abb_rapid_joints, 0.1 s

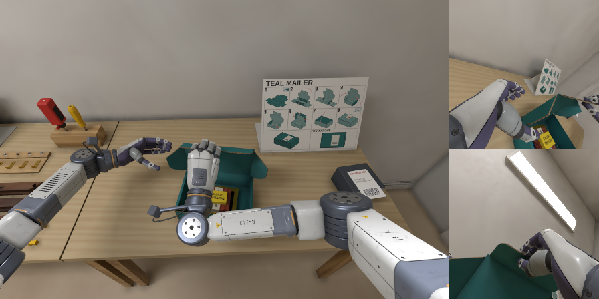R joints 49 8 -98 95 -57 -99 95, 543 65 259, 93 -7 -36, 36 -3 93, 0, tips 16 39 124, 23 52 125, 3 52 125, -14 52 122, -26 55 110. L joints 34 40 -40 60 138 -56 -19, 600 208 162, -19 -95 -26, -98 20 0, 84, tips 15 3 124, 21 -96 125, 4 -96 125, -13 -97 122, -27 -96 107. Torso joints 757. Base. Head 0 48. Camera 127 0 717, 67 0 -74, 0 -100 0
T_ROB_R: MoveAbsJ [49.4,7.5,-97.5,95.0,-56.7,-99.0,95.1], vmax, fine, tool0;
T_ROB_R: g_MoveTo 0.0;
T_ROB_R: Set_thumb [15.5,39.4,123.6];
T_ROB_R: Set_index [23.2,51.8,124.9];
T_ROB_R: Set_middle [3.3,52.0,125.3];
T_ROB_R: Set_ring [-13.7,51.6,121.9];
T_ROB_R: Set_little [-26.5,55.3,109.6];
T_ROB_L: MoveAbsJ [33.6,40.0,-40.4,59.6,138.0,-55.9,-19.4], vmax, fine, tool0;
T_ROB_L: g_MoveTo 84.2;
T_ROB_L: Set_thumb [15.0,2.9,124.4];
T_ROB_L: Set_index [21.3,-96.5,125.4];
T_ROB_L: Set_middle [3.7,-96.0,125.3];
T_ROB_L: Set_ring [-12.6,-96.8,121.9];
T_ROB_L: Set_little [-27.1,-95.7,106.7];
Set_torso [757.4];
Set_base [0.0,0.0,0.0];
Set_head [0.1,48.0];

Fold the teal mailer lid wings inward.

T_ROB_R: MoveAbsJ [44.2,5.9,-98.9,84.6,-70.9,-98.9,101.9], vmax, fine, tool0;
T_ROB_R: Set_thumb [18.5,65.8,111.2];
T_ROB_R: Set_index [20.2,39.6,118.8];
T_ROB_R: Set_middle [3.9,47.3,123.1];
T_ROB_R: Set_ring [-11.3,41.6,116.8];
T_ROB_R: Set_little [-26.3,51.7,109.1];
T_ROB_L: MoveAbsJ [36.4,39.1,-40.9,56.4,137.5,-58.1,-19.0], vmax, fine, tool0;
T_ROB_L: g_MoveTo 84.0;
T_ROB_L: Set_thumb [15.1,2.8,124.4];
T_ROB_L: Set_index [21.3,-96.7,125.3];
T_ROB_L: Set_middle [3.8,-96.2,125.3];
T_ROB_L: Set_ring [-12.6,-96.5,121.8];
T_ROB_L: Set_little [-27.8,-96.9,106.5];
Set_torso [755.7];
Set_base [0.0,-0.1,0.0];
